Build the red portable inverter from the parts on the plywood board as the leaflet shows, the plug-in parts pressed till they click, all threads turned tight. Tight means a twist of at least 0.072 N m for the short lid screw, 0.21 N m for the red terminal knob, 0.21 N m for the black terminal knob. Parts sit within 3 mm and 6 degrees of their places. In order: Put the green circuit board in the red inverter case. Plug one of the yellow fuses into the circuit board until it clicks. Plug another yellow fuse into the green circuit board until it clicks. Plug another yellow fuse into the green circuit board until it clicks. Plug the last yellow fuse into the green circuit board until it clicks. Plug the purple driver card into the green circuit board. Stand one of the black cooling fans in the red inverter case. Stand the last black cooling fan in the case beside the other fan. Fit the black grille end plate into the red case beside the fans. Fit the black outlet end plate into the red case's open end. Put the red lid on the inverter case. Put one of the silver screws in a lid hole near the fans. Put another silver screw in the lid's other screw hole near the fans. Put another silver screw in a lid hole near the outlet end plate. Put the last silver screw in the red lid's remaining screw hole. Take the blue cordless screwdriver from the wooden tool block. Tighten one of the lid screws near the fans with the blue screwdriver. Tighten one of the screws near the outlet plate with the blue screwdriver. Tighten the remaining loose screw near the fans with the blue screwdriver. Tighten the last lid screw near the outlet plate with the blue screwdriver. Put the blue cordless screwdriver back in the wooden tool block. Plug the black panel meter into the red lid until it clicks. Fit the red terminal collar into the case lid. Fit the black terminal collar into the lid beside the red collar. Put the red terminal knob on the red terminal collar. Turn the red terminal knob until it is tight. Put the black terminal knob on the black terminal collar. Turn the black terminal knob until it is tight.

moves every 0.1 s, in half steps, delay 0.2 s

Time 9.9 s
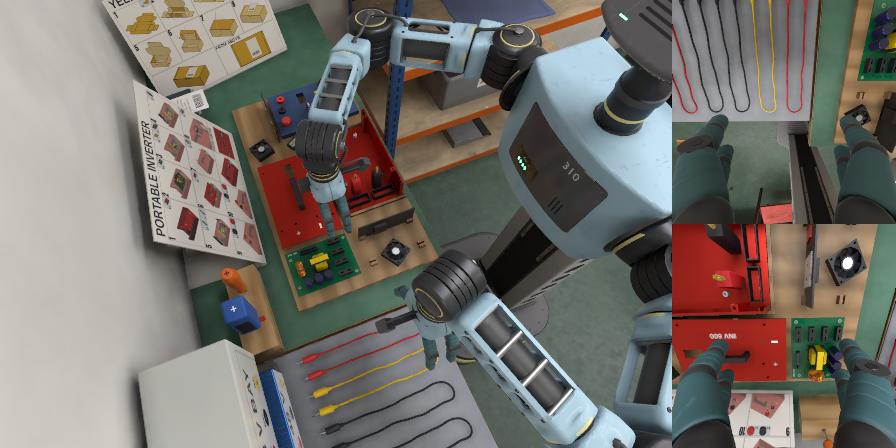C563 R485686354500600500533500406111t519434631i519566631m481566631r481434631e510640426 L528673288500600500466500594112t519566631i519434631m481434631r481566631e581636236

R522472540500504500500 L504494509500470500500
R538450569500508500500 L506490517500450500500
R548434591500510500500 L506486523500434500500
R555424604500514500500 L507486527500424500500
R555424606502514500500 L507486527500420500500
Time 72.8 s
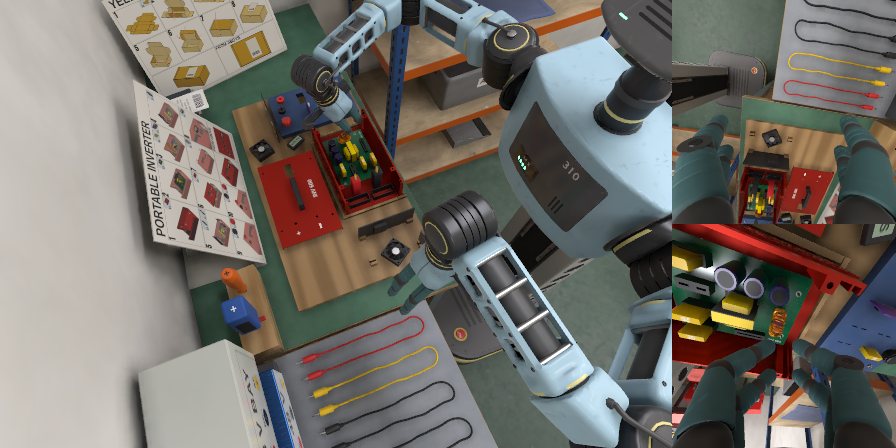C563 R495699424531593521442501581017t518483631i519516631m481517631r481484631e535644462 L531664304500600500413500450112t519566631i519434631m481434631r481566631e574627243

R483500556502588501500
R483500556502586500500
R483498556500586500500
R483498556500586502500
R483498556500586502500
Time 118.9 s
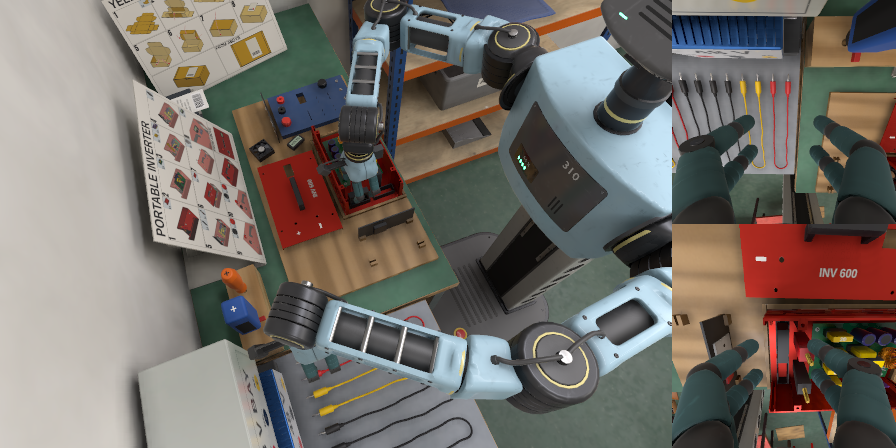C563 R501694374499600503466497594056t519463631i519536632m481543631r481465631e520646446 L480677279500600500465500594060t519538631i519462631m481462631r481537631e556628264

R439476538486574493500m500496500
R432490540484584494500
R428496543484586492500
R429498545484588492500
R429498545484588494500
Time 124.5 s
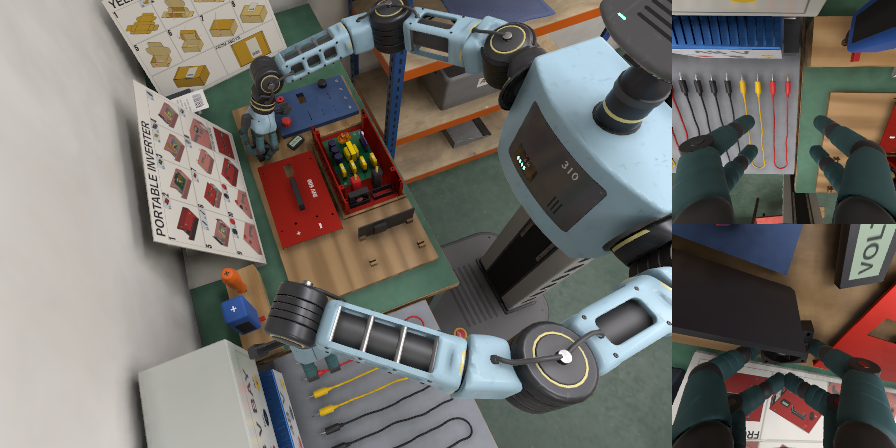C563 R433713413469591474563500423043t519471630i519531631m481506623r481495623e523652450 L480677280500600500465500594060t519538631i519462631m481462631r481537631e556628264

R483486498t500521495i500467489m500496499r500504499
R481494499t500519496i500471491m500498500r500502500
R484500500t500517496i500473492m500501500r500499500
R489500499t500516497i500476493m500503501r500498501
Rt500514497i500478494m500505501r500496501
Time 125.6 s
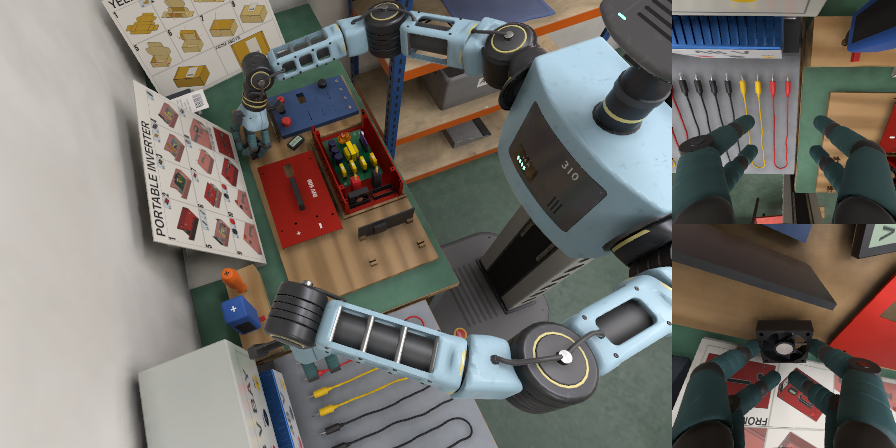C563 R429711413469591474563500423044t519471631i519531631m481512627r481489627e520651446 L480677280500600500465500594060t519538631i519462631m481462631r481537631e556628264

Rt500513497i500479495m500501500r500499500
R502502500t500512498i500481496m500502501r500497501
R502510501t500511498i500482496m500503501r500496501
R500514502500498502500m500503501
R502514501t500512497m500501500r500499500
R502510500t500513497i500480495m500499499r500501499
R504506499t500514497i500478495m500497499r500503499
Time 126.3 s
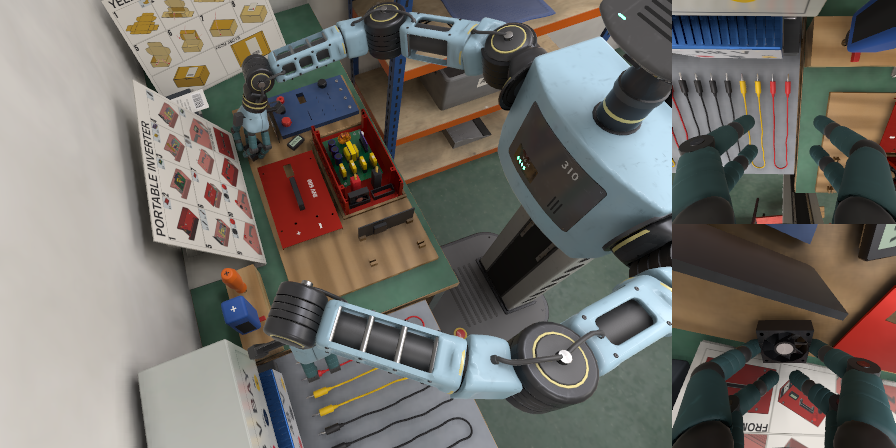C563 R428712413469591474564500423044t519471631i519531632m481514628r481486628e520652445 L480677280500600500465500594060t519538631i519462631m481462631r481537631e556628264

R504504499i500477494r500503499
Rm500497499r500503499
Rt500507499i500488498m500499500r500501500
Rt500501500i500501500m500501500r500498500
Rt500498500i500502500m500504501r500496501
Rt500496500i500504500m500506501r500494501
Rt500490500i500510500m500519503r500481503
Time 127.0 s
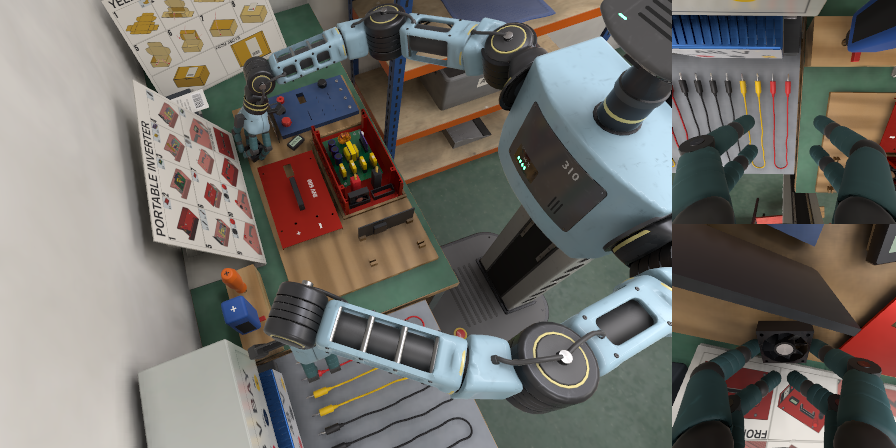C563 R428714413468591474564501423046t519470631i519532632m481511627r481489627e520653445 L481677280500600500465500594060t519538631i519462631m481462631r481537631e556628264

Rt500489500i500511500m500520503r500480503
Rt500493500i500513500m500518503r500482503
Rt500498499i500512499m500511501r500489501
Rt500504500i500510499m500507501r500494501
Rr500496500
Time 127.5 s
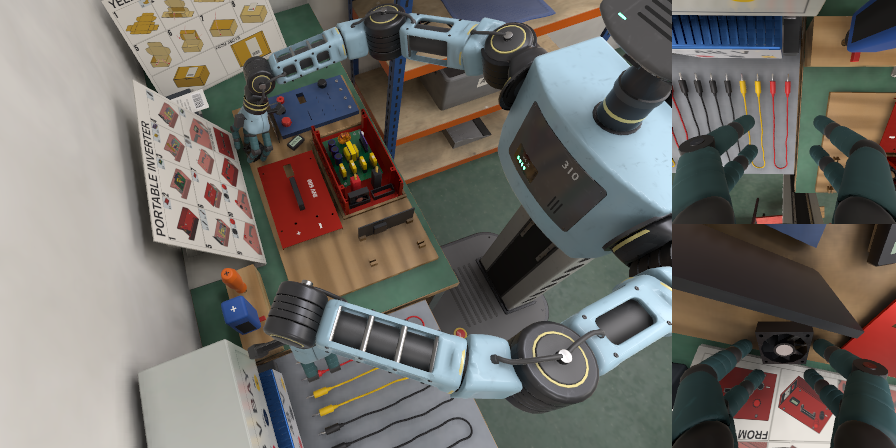C563 R428714413468591474564500423065t519459631i519541631m481533631r481467631e520653445 L480677280500600500465500594060t519538631i519462631m481462631r481537631e556628264

R501490498i500497500
R501476498
R501462498i500494501r500499500
R504454499i500494501
R511460503497500503500t500499500i500496500m500501500r500499500
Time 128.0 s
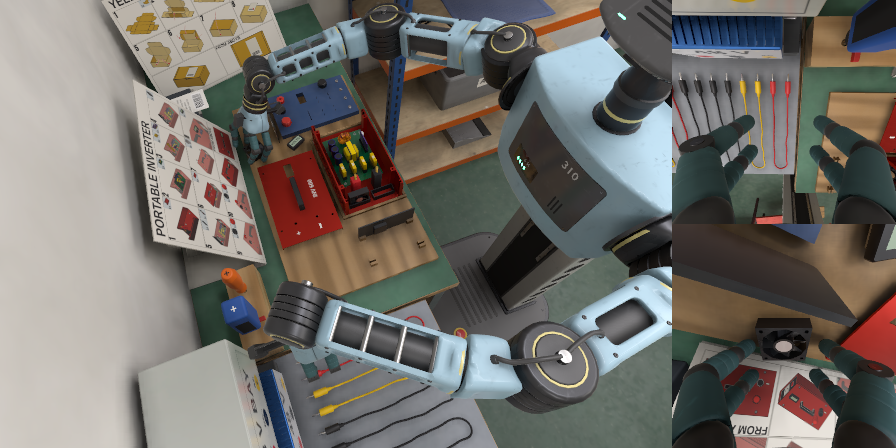C563 R428712413468591474564501423064t519463631i519543631m481537631r481463631e520652445 L480677280500600500465500594060t519538631i519462631m481462631r481537631e556628264

R521472511492500508500
R527488518488502511500
R527494516488502511500m500501500
R519498512492500508500
hold
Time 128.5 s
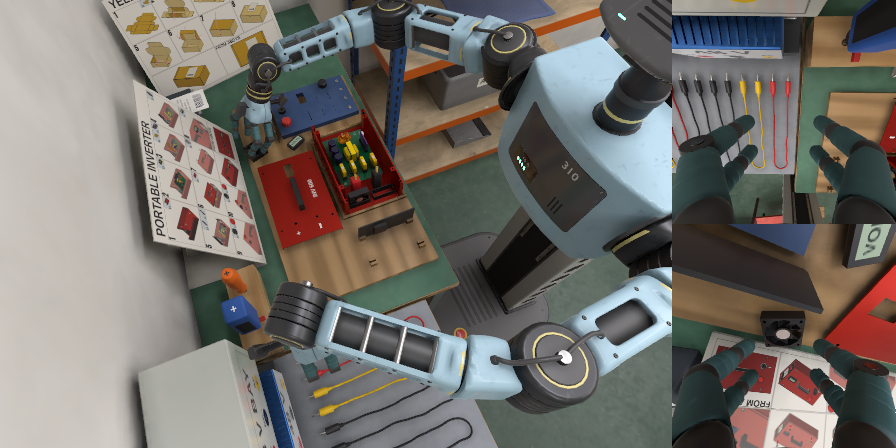C563 R431706415464589471563500423060t519462631i519538631m481537631r481463631e524650451 L480677280500600500465500594060t519538631i519462631m481462631r481537631e556628264

R506498500
hold
hold
hold
R502514501
R502530501
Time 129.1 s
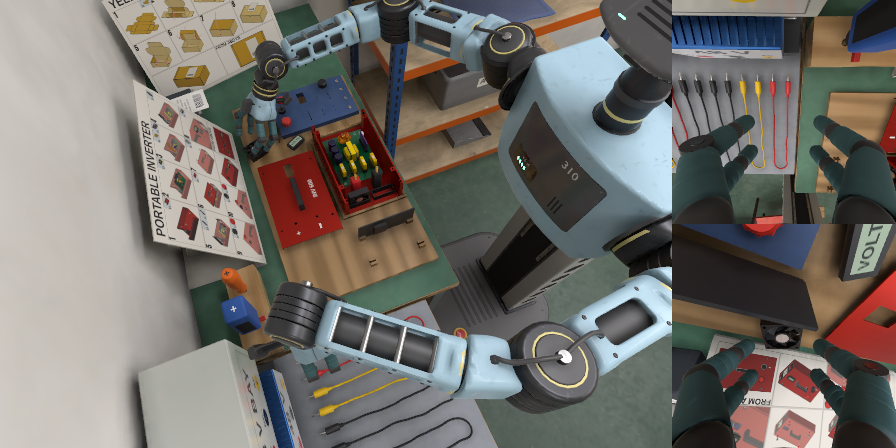C563 R433706416462587468564500423060t519462631i519538631m481538631r481463631e528650455 L480677280500600500465500594060t519538631i519462631m481462631r481537631e556628264

R502538501
R504534499
R502522500
R504512499t500506500i500494500m500494500r500506500
Rt500512500i500488500m500488500r500512500
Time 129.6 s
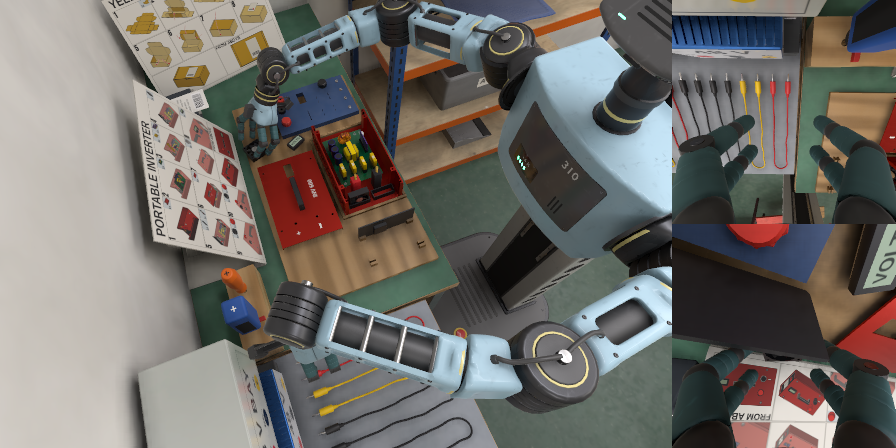C563 R432711416462587468564500423060t519462631i519538631m481538631r481463631e527652454 L480677280500600500465500594060t519538631i519462631m481462631r481537631e556628264

Rt500512500i500488500m500488500
Rt500504499i500493499m500493499r500507499
R502498500t500513496i500478494m500481494r500520494
Rt500524491i500462485m500468486r500533486
R502496500t500528489i500457480m500464482r500536482
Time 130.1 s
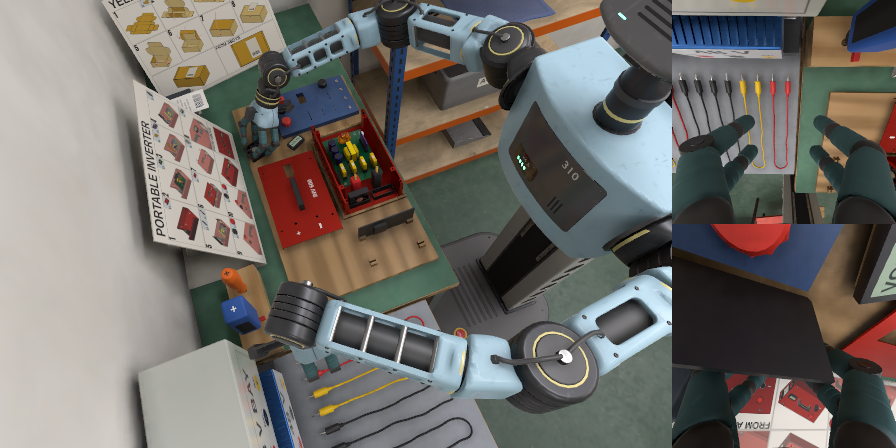C563 R433713416462587468564500423046t519470632i519532631m481527631r481473631e527652454 L480677280500600500465500594060t519538631i519462631m481462631r481537631e556628264

R504482499i500458481m500477488r500523488
R503468497500498502500t500527491i500458482m500487494r500513494
R503450495508494500500t500524493i500462485m500491496r500509497
R502444493521486495500t500522494i500465487m500493498r500506498
R501454489541476490500t500519495i500468490m500496499r500503499
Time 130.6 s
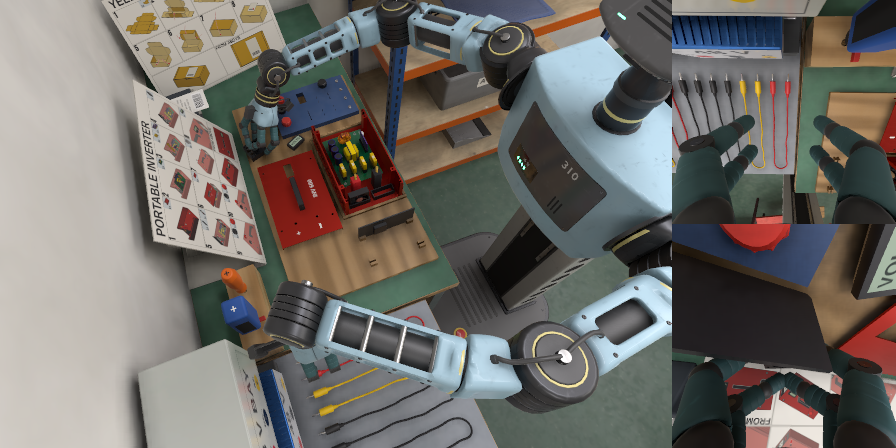C563 R432711416461587468564500423043t519472630i519531631m481506624r481495623e527651454 L480677280500600500465500594060t519538631i519462631m481462631r481537631e556628264

R501474489556466486500t500518496i500471492m500498500r500501500
R501488487566460483500t500516497i500473493m500500501r500499501
R501492487572458482500t500515497i500475493m500501500r500498501
R502494485574458482500t500514497i500477494m500503501r500497501
R502496485574458482500t500512497i500479495m500505501r500495501
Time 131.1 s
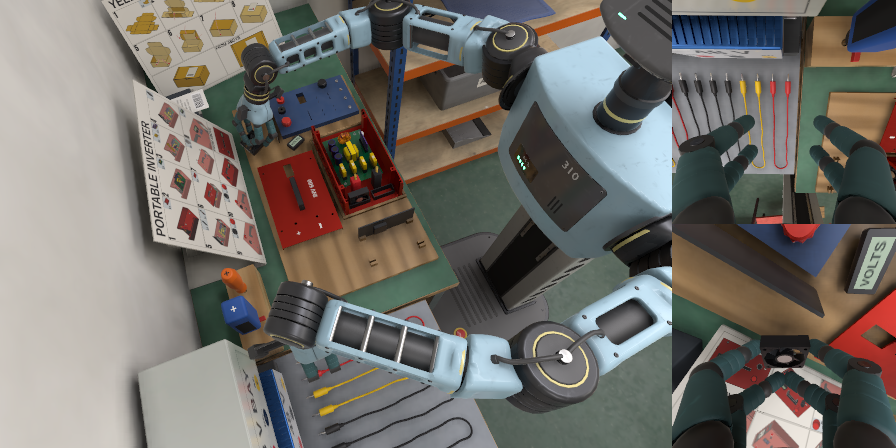C563 R433704415472595488577515438044t519471631i519531631m481507626r481494625e521648447 L480677280500600500465500594060t519538631i519462631m481462631r481537631e556628264

R504496484574458482500t500511498i500481496m500505502r500494502
R504498484574458482500m500505502
R505500486574458483500t500513497i500477494m500499500r500501500
R505500486574458483500t500516496i500474493m500495498r500505498
R505500486574458483500m500494497
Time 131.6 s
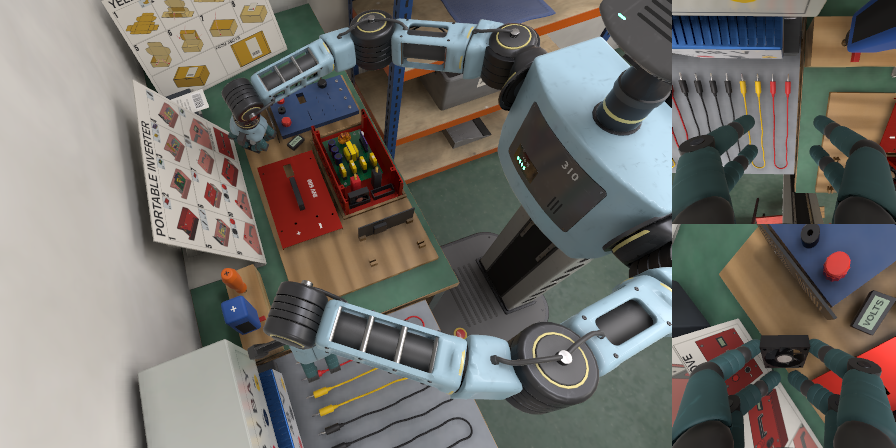C563 R433704414483591537595525482044t519471631i519531631m481513628r481487627e510646427 L480677280500600500465500594060t519538631i519462631m481462631r481537631e556628264

R505500486572456482500m500496498
R505502488572456482500t500515497i500476493m500499500r500501500
R506506490570458483500t500514497i500477494m500502501r500498501
R506514492554470486500t500513498i500478495m500504502r500497502
R506522492533480492500t500512498i500480495m500505502r500496502
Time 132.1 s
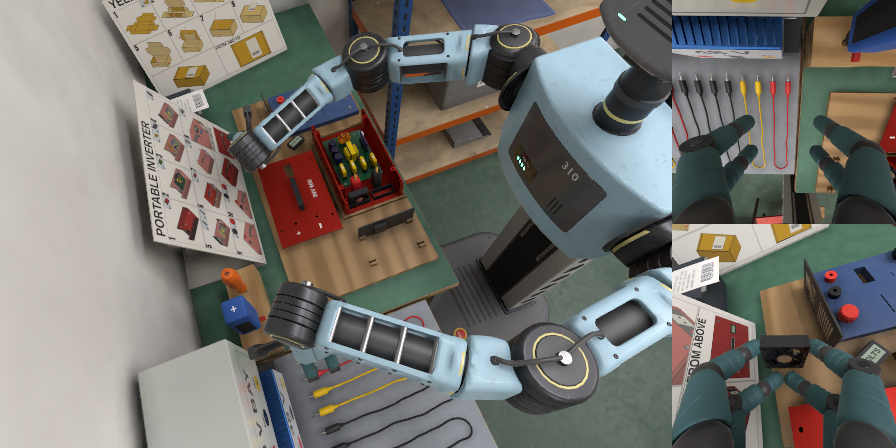C563 R433704412475564572597511524044t519471631i519531631m481508626r481492626e508649413 L480677280500600500465500594060t519538631i519462631m481462631r481537631e556628264

R505524495t500511498i500481495r500496501
R504520499506496500500i500482496m500503501r500496501
R504512499m500502501
R504506499t500512498i500480495m500500499r500501500
Rt500514497i500477494m500497499r500503499
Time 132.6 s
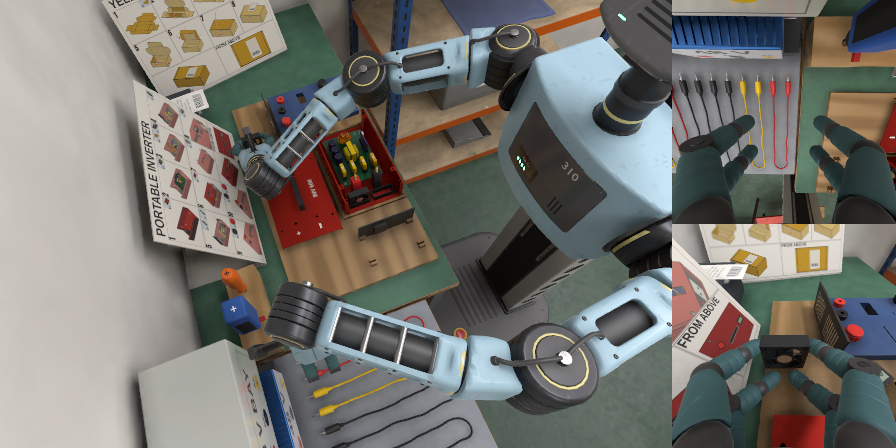C563 R433708411469550581593500536044t519471631i519531631m481513628r481488628e509652409 L480677280500600500465500594060t519538631i519462631m481462631r481537631e556628264

Rr500504499
Rm500497499
Rr500501499
Rt500513497i500479495m500501500r500499500
Rt500512498i500480495m500503501r500497501
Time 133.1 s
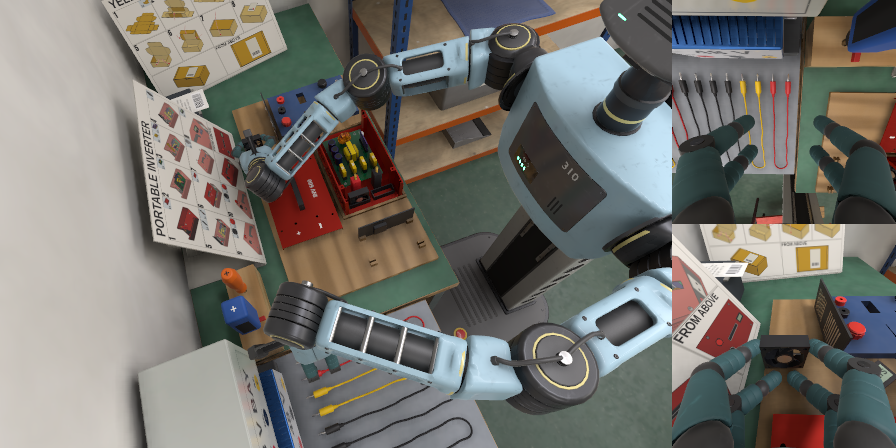C563 R433709411469550581593500536044t519471631i519531631m481512627r481489627e509653408 L480677280500600500465500594060t519538631i519462631m481462631r481537631e556628264

Rt500511498i500481496
hold
Rt500512497i500480495m500501500r500499500
R504498501t500513497i500479494m500499499r500501499
R505498503i500478494m500498499r500502499
Rt500514497i500477494m500497499r500503499
Ri500476494r500503499
hold
Ri500477494r500501500
Rt500513497i500478494m500501500r500499500
R502502500500502498500t500512498i500480495m500502501r500497501
R502508501499502496500m500503501
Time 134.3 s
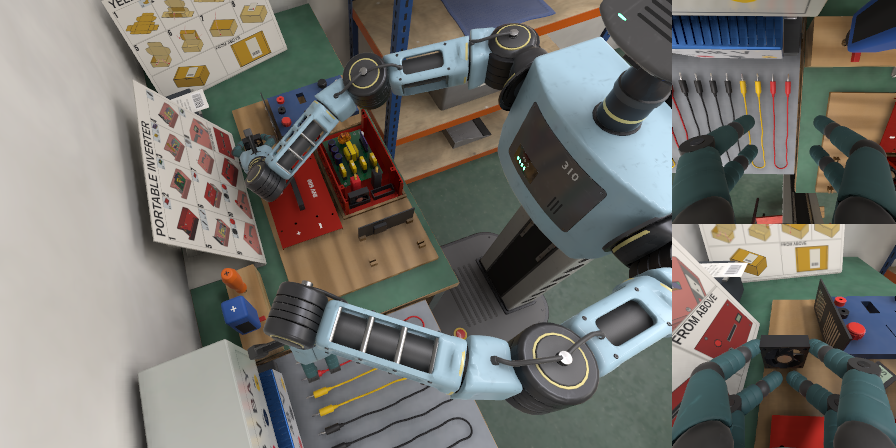C563 R433709411469550581593500536044t519471631i519531631m481510627r481491626e509653409 L480677280500600500465500594060t519538631i519462631m481462631r481537631e556628264

R502514501501504496500
R504514499i500479495m500501500
R504510499t500513497m500499500r500501500
R504506499
hold
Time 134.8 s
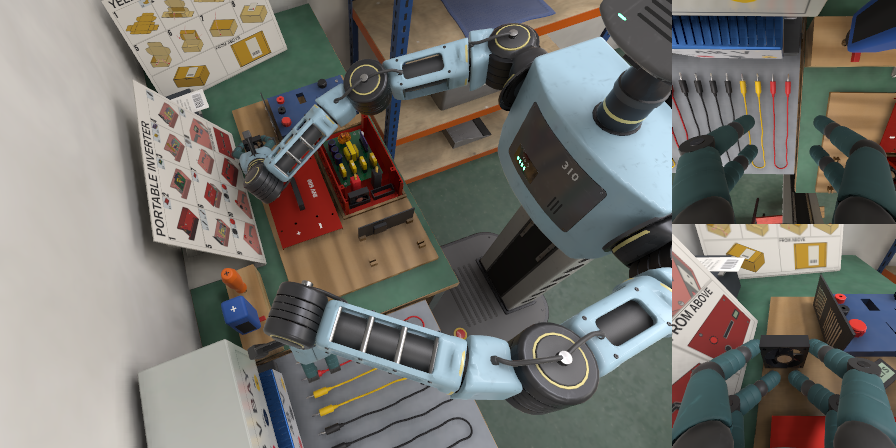C563 R433711412472550582594498534044t519470631i519531631m481512627r481488627e509655405 L480677280500600500465500594060t519538631i519462631m481462631r481537631e556628264

hold
Rt500507499i500489498
R502500501t499500500i500501500
Rt500498500i500502500m500503500r500497500
Rt500496500i500504500m500505501r500495501
R504500501t500490500i500509500m500519503r500481503
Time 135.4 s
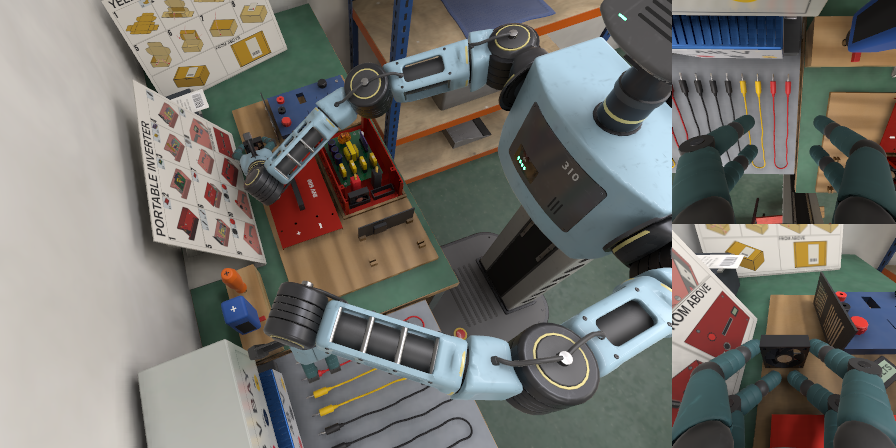C563 R433712411471550582594498534046t518470631i519533631m481511627r481489627e509655405 L481677279500600500465500594060t519538631i519462631m481462631r481537631e556628264

Rt500489500i500511500m500521503r500478503
Rt500495500i500506500m500520503r500480503
Rt500500499i500499499r500487501
Ri500496500m500507501
Rr500496500
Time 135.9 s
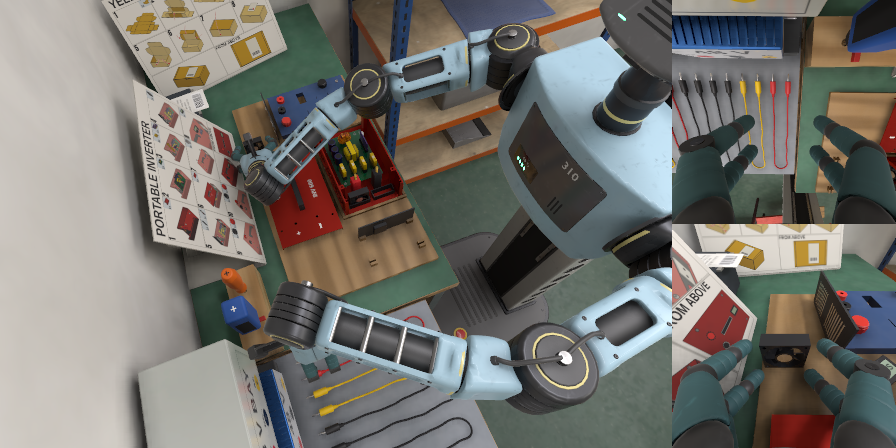C563 R433712412472550582594498534066t519460631i519542631m481532631r481468631e509656405 L480677280500600500465500594060t519538631i519462631m481462631r481537631e556628264

R504488501t500501500i500498500
R504474501
R504460499m500501500
R502454500
R502450501t500512500i500488500m500488500r500512500
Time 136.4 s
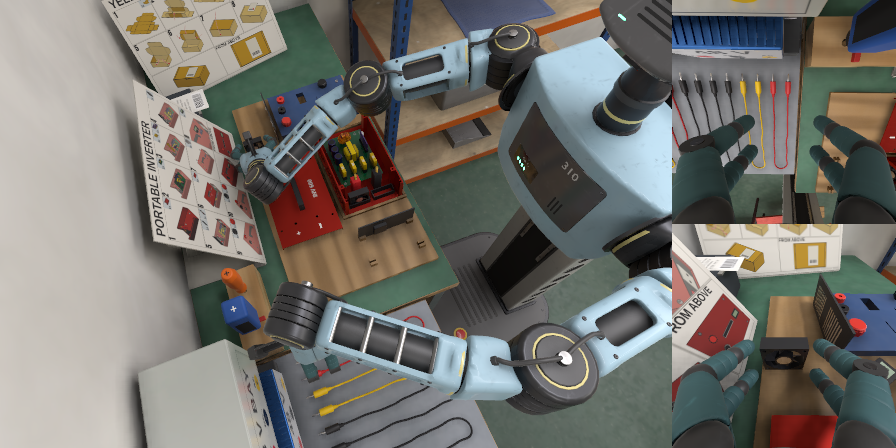C563 R433710412471550582594498534059t519462631i519538631m481537631r481463631e509655406 L480677279500600500465500594060t519538631i519462631m481462631r481537631e556628264

R502448501
R505450503496490493500t500512500i500488500m500488500r500512500
R505458505491476482500t500504500i500495500m500496499r500504500
R506468509486458468500t500508498i500487497m500487496r500512497e506452581
R505480511482446459500t500504500i500495500m500495500r500504500
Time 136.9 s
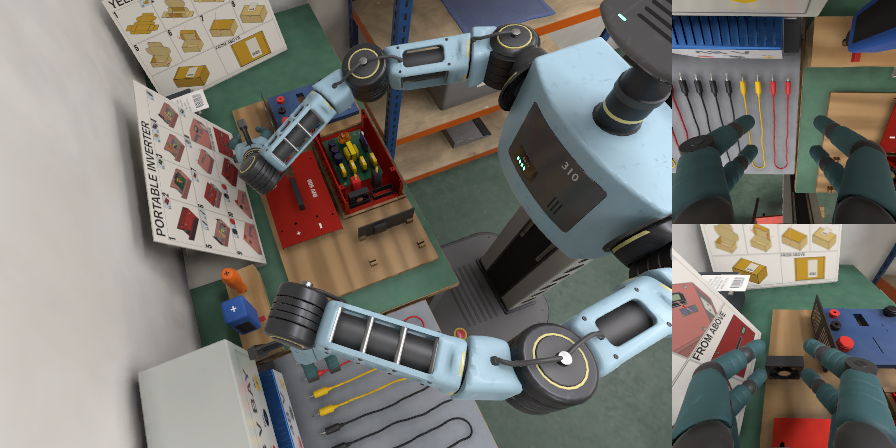C563 R433699412469553579592495539035t519475631i519526631m481526631r481474631e508647414 L480677279500600500465500594060t519538631i519462631m481462631r481537631e556628264

R505488511478438454500t500504500i500496500r500504500
R502494510478436452500t500507499i500489497m500490498r500511498
R502496510476436452500t500518493i500473488m500474488r500527489
R502496510476434452500t500499501i500501501m500501501r500499501
R500494510476434452500i500509503m500509503
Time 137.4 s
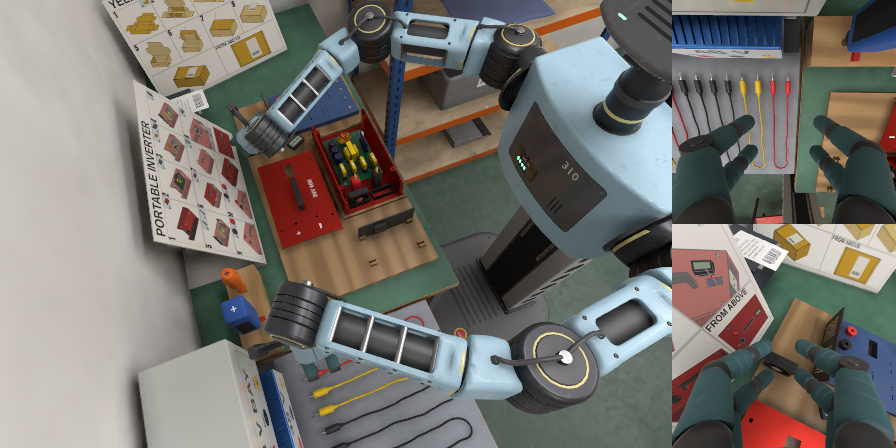C563 R433697413461572557566479572017t519482630i519516630m481516630r481483630e511640429 L481677280500600500465500594060t519538631i519462631m481462631r481537631e556628264

R500494510476434452500
R500496510476434452500
R500496510476434452500
R498496509478434452500
R498498509478434452500
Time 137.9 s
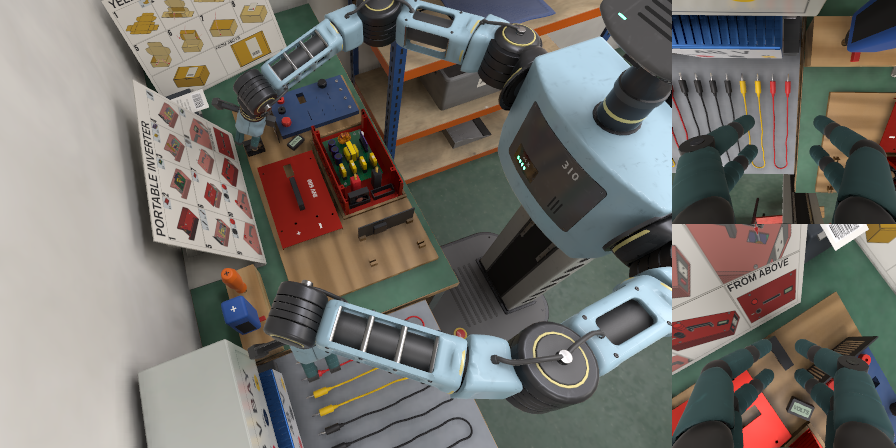C563 R433697415471592524516480597023t519480631i519520631m481520631r481480631e515638439 L480677280500600500465500594060t519538631i519462631m481462631r481537631e556628264

R500500506479440456500
R499502504483452465500
R502504501488466476500
R504510501
R506510500
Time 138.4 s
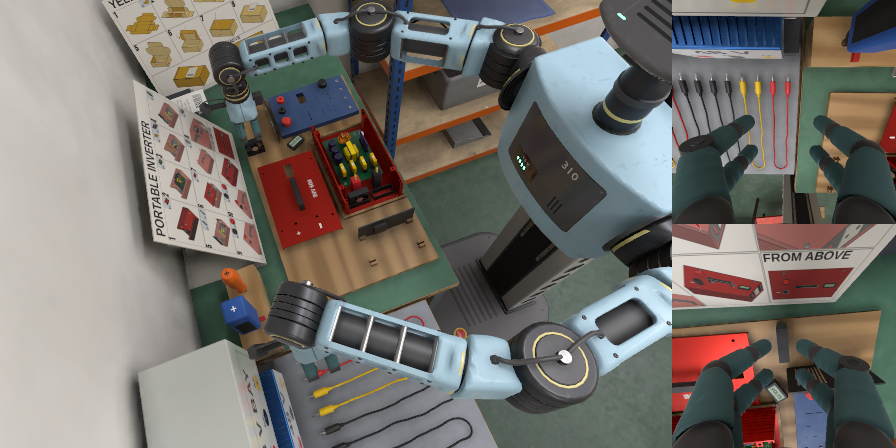C563 R432698416498600501467499595024t519479631i519520631m481520631r481480631e510640426 L480677280500600500465500594060t519538631i519462631m481462631r481537631e556628264

R506508500
hold
hold
hold
hold
hold
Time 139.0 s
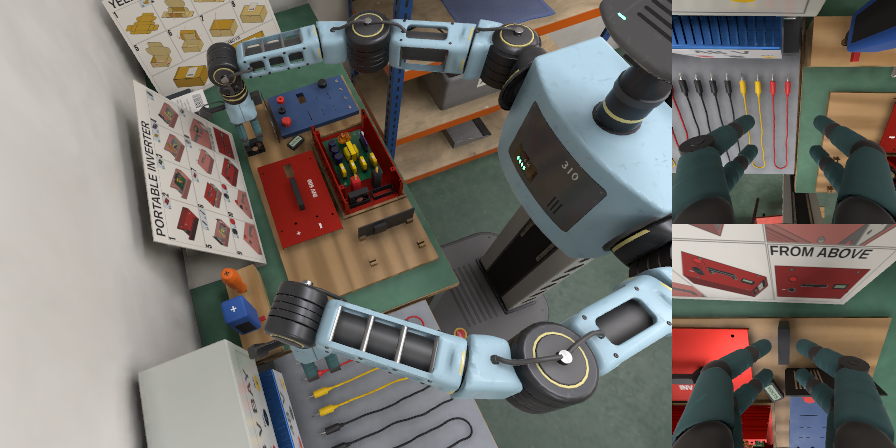C563 R433699416500600500465500593024t519479631i519520631m481520631r481480631e509641424 L480677280500600500465500594060t519538631i519462631m481462631r481537631e556628264

hold
R508498498
hold
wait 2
R506514499
R504530501
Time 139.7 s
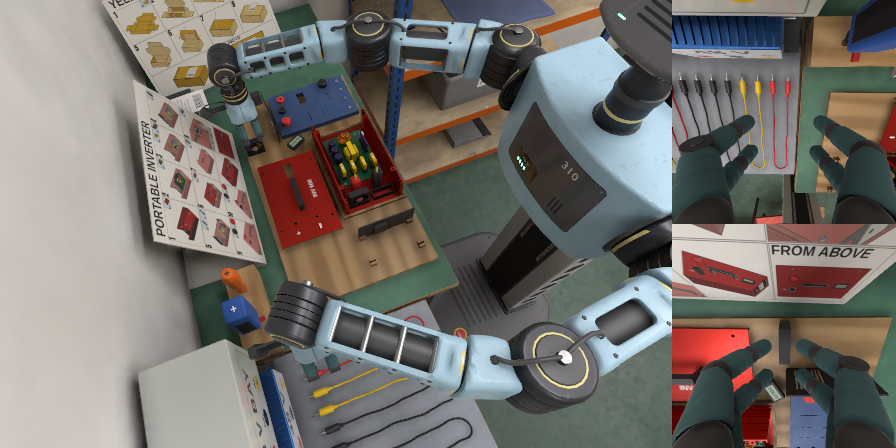C563 R433700416500600500465500594024t519479631i519520631m481520631r481480631e510641424 L480677280500600500465500594060t519538631i519462631m481462631r481537631e556628264

R504536501
R504532499
R506520499
R506512499t500506500i500495500m500495500r500505500
hold
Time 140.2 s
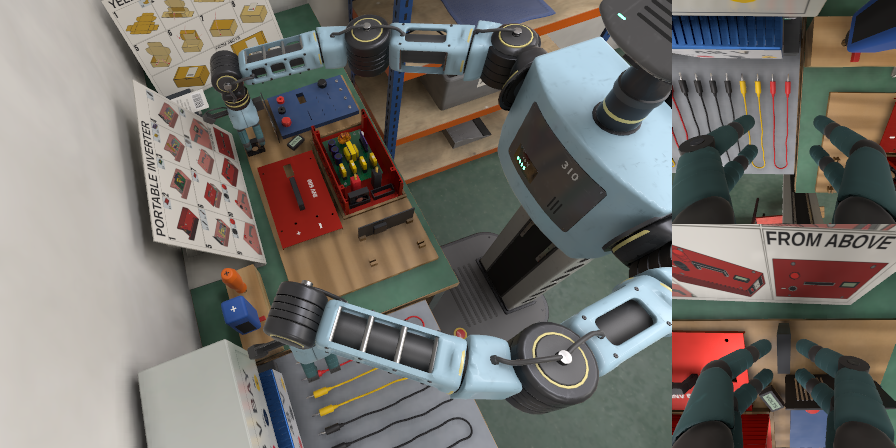C563 R433705416500600500465500594024t519479631i519520631m481520631r481480631e509643423 L480677280500600500465500594060t519538631i519462631m481462631r481537631e556628264

Rt500506500m500494500r500505500
Rt500505500i500495500m500494500r500505500
Rt500504500i500495500m500495500r500505500
Rt500502500i500499500m500499500r500501500
Rt500509496i500488495m500488495r500512495
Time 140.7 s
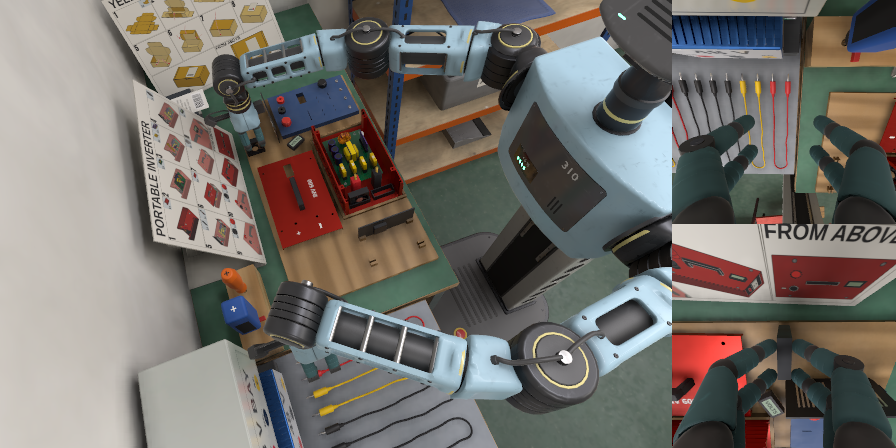C563 R433707416500600500465500594013t519486631i519516631m481515631r481485631e509644423 L480677280500600500465500594060t519538631i519462631m481462631r481537631e556628264

Rt500515492i500478489m500477488r500522489
R506494499t500516492i500476488m500476487r500523488
R506468499
R506438499t500517491i500473484m500473484r500526485
R506410499t500518490i500471483m500471483r500528484
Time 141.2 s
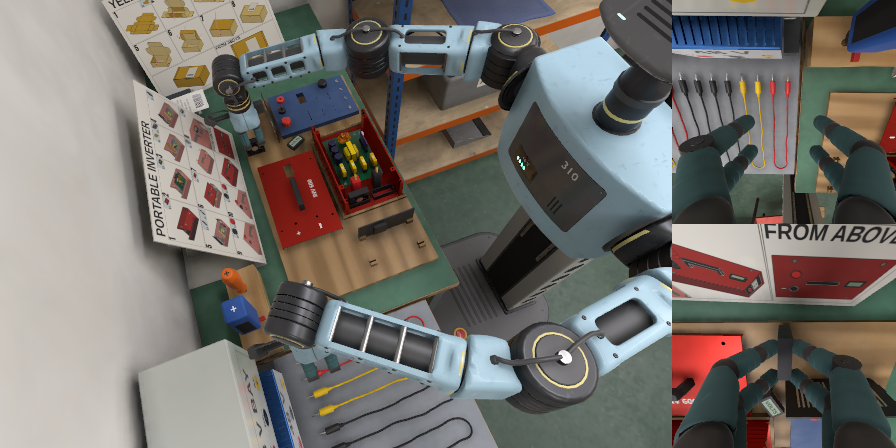C563 R433707416500600500465500594009t519489630i519514631m481513631r481487631e509644423 L480677280500600500465500594060t519538631i519462631m481462631r481537631e556628264

R508396498t500519490
R515392494
R524396490500506500500
R539418484500528500500
R553444481500554500500
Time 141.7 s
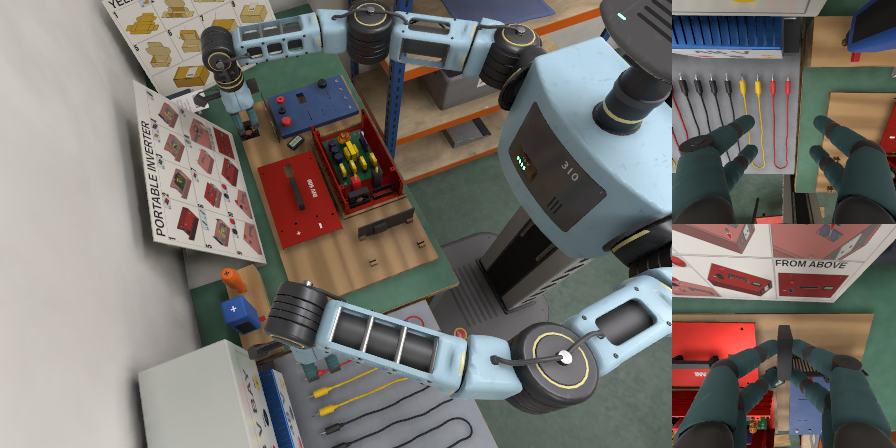C563 R434685415500600500465500594008t519489630i519513630m481512631r481488630e510635427 L480677280500600500465500594060t519538631i519462631m481462631r481537631e556628264

R565470473500576498500
R573486469500584498500
R580494466500586498500
R581498463500586498500e529496548
R583498463498586499500e530498546
